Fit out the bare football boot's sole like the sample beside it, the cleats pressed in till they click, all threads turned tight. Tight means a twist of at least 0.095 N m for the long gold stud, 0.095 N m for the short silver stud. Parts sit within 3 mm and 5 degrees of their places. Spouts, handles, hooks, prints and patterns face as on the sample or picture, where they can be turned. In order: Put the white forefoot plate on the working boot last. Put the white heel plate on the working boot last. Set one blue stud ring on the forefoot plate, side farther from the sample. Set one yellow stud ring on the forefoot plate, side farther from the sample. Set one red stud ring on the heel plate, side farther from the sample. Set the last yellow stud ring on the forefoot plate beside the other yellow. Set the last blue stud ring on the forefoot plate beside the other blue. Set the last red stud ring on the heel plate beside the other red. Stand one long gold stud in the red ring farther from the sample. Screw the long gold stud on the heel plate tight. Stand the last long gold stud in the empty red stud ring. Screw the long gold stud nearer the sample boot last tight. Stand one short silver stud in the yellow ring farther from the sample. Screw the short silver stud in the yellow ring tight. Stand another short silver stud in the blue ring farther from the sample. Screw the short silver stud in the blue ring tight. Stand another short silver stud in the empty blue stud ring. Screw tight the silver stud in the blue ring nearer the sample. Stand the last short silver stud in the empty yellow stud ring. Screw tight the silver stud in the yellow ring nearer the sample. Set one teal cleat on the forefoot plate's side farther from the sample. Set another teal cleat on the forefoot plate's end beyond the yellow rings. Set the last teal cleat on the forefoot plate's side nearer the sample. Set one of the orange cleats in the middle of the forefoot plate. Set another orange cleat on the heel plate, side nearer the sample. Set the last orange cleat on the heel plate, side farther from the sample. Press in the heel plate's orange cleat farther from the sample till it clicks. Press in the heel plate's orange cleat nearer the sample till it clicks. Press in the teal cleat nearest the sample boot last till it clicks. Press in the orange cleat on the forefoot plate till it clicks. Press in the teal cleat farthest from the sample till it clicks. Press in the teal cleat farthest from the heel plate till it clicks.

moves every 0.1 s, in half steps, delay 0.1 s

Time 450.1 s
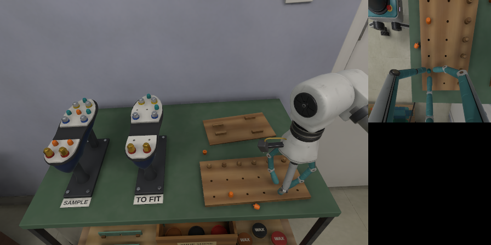C542 R558643330500600500546500589022t500483699i515508700m485508700e602596258

hold
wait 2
R496496500
R496496502
hold
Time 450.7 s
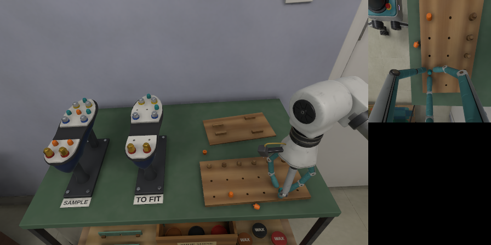C542 R558645329500600500546500589022t500483699i515508700m485508700e602597256

hold
hold
hold
Rt500505500i495497500m505498500
hold
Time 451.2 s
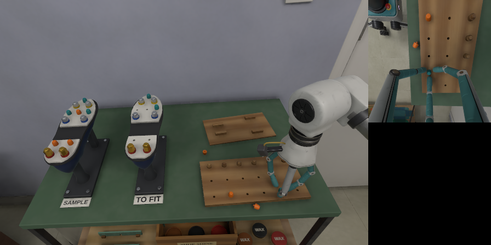C542 R558645330500600500546500589021t500483699i515508700m485508700e602597257

Rt500505500i495497500m505497500
Rt500505500i495497500m504497500
Rt500500499i495497500m500499500
Rt500503499i496498498m504497498
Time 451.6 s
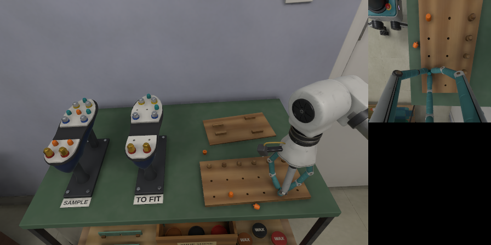C542 R558645330500600500546500589011t500488700i509505700m489506700e602597257

Rt500507497i492496496m510494496
Rt500509497i491495495m512494495
hold
hold
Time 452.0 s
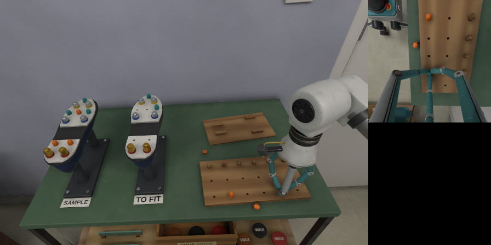C542 R558645330500600500546500589009t500489699i508505699m490506700e602597257

R490476502
R478454507
R451432522
R425422535
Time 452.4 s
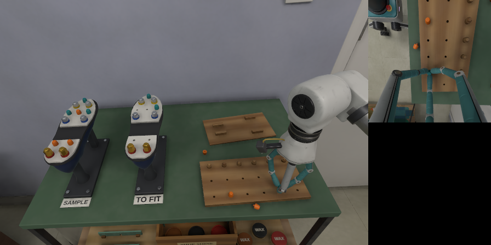C542 R557641331500600500546500589009t500489699i509505699m490506699e602596258

R402420547
R388422552e468410611
R382424554e460408613
R380426556e450408610
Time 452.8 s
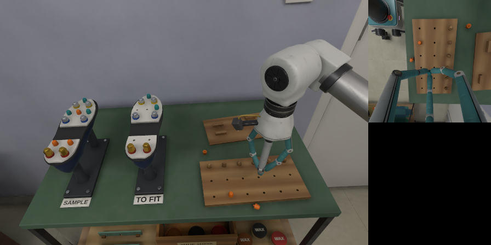C542 R542629338500600500546500589009t500489699i509505699m490506699e600584273

R380428556e442412606
R380428556500500502500e434414600
R378430556
R378432556
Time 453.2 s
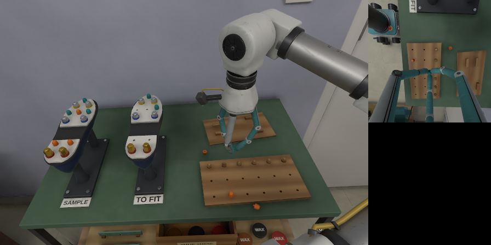C542 R523618348500600500546500589009t500489699i509505699m490506699e591568291

R376438558
R374444560
R370452560e399442585
R368456561t500507498i490495496m510493496
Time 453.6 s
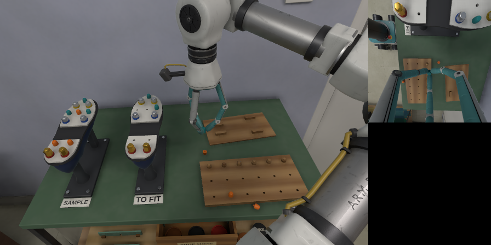C542 R504609357500600499546501589009t500489699i509505699m490506699e577557307

R368460561
R368462561
R370466561e380470568
R370466561e376474562
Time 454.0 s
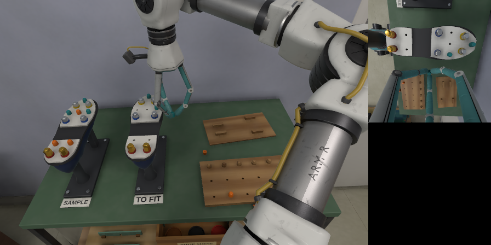C542 R483602368500600499546501589009t500489699i508505699m490506699e559548320

R372472560e374480556
R380480556e378488550
R404500543t500509497i489494496m512492495
R433516530502500500500m513492495
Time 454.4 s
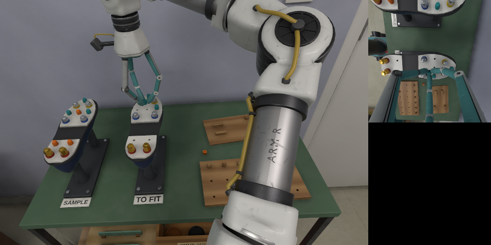C542 R463599378500600499546501589009t500489699i508505699m490506699e538544329

R463518515t500510497i488493495
R484512505
hold
hold
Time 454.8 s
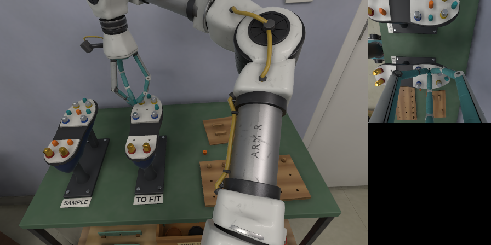C542 R457601381500600500546500589008t500489699i508505699m490506699e530545332

hold
hold
R498502496
R500508496
R500512496
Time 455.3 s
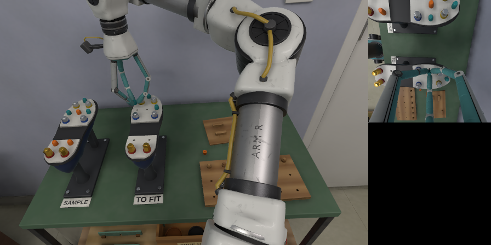C542 R457602381500600500546500589008t500489699i508505699m490506699e531545332

R500514498
R498512498
R498512498
R498512498
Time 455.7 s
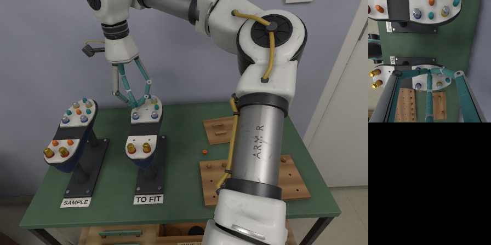C542 R457604381500600500546500589008t500489699i508505699m490506699e531546333

R498514498
R498514498
R498512496
hold
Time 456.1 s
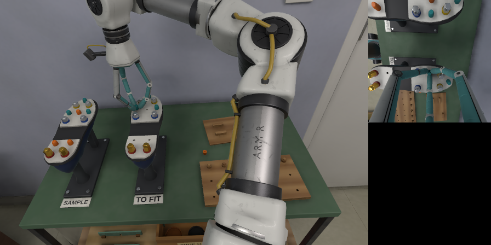C542 R457607381500600500546500589008t500489699i508505699m490506699e532547333

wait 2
Rt500508497
R498498498t500504499i494497498m506496498
Rt500499500i501500500m499500500
hold
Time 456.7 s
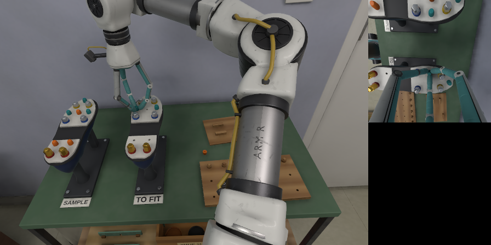C542 R457607380500600500546500589009t500489699i509505699m490506700e532547333

Rt500499500i501501500m499501500
Rt500498500i501501500m498501500
Rt500497500i503502500m497502500
Rt500497500i503502500m497502500
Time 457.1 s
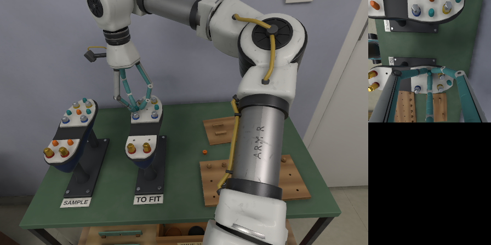C542 R457607380500600500546500589013t500487699i510506699m488507700e532547333

Rt500498500i503502500m498501500
R498498498t500498500i502501500
hold
R500486496
R504464492502502500500
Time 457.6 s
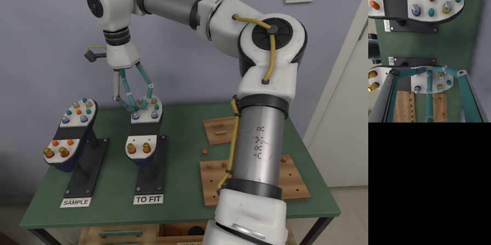C542 R457607380500600500546500589021t500483699i514508700m485509700e532547334

R523448477502506500500
R550442456502512500500e547476468
R576458437500516500500e580482455
R595478423500518500500
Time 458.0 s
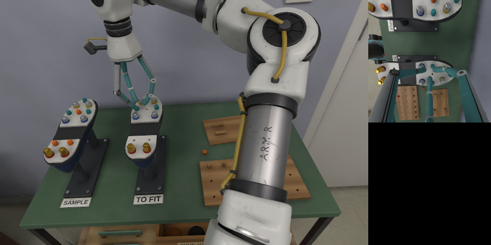C542 R462600377500600501549499587021t500483699i515508700m485509700e535545331

R601504417498520500500
R601526415498520500500
R599546417498522500500e612534444
R595558419498522500500e608538440
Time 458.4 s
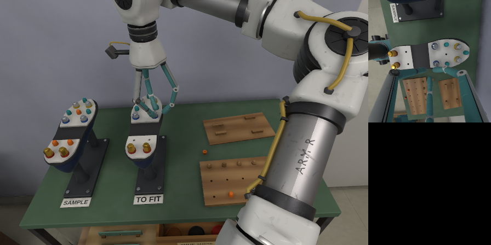C542 R478601364500600501558500581021t500483699i515508700m485509700e552544322

R593566423498522498500
R591570423498522498500
R591572425498522498500
R589572425500520500500
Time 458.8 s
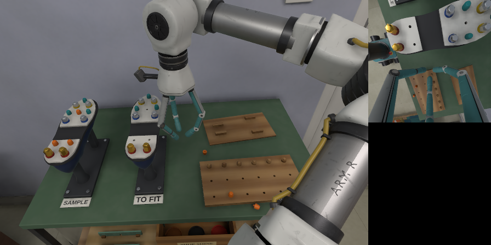C542 R493612352500600500568500573021t500483699i515508700m485509700e569550312

R591574425500520500500
R591574425500520500500e587570411
R589574425498522500500
R587576425498522500500
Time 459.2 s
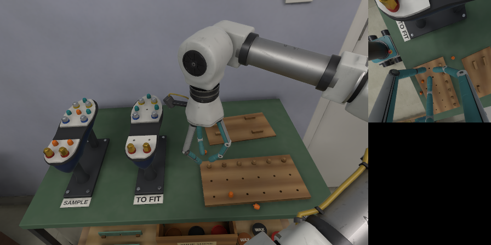C542 R508624340500600501576500565021t500483699i515508700m485509700e584561300

R578580431498520500500
R568584442498518498500
R548578458500514498500
R527568475
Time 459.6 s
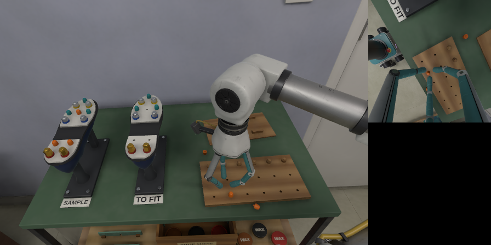C542 R521637330499600500583500556021t500483699i515508700m485509700e595574285

R510548486
hold
hold
hold
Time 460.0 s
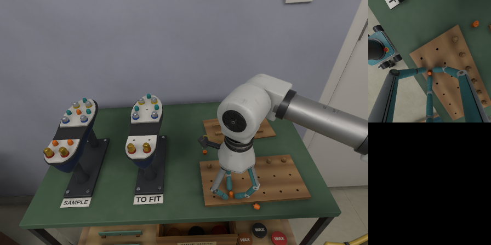C542 R523645328500600500584500554021t500483699i515508700m485509700e598580280

hold
R498498500
hold
hold
R498498500
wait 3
Rt500503500i497498500m503498500
Rt500504500i496498500m505497500
